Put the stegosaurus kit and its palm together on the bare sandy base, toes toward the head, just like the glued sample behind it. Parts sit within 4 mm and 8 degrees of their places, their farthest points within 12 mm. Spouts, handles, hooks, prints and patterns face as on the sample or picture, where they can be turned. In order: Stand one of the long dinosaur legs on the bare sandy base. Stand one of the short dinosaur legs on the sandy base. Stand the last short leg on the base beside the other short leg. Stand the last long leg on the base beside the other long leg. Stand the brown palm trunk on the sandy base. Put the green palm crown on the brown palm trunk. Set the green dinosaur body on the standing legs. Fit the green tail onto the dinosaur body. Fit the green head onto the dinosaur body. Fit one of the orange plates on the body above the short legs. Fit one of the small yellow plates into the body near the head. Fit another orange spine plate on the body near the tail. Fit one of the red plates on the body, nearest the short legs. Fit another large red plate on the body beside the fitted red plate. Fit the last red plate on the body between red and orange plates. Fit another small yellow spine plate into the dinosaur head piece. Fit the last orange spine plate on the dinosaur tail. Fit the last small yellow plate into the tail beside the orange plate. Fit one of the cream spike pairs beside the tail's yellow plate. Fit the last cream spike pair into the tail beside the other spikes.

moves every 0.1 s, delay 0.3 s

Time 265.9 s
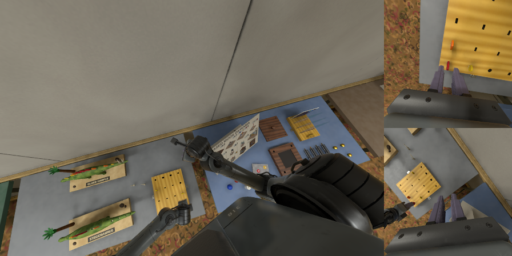C568 R487671278471595505519500598018e579649239 L486736206500600500471500596022e420638167

L500509500
L500506500
hold
hold
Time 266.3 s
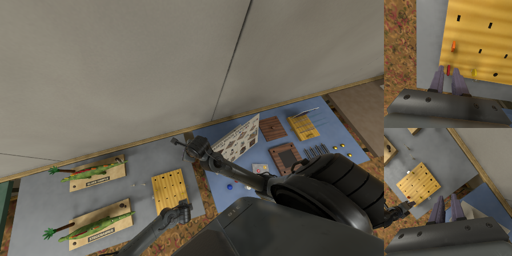C568 R487671278471595505519500598018e579649239 L487742206500600500471500596022e421639170

L500500500500500500477
L500500500
hold
hold
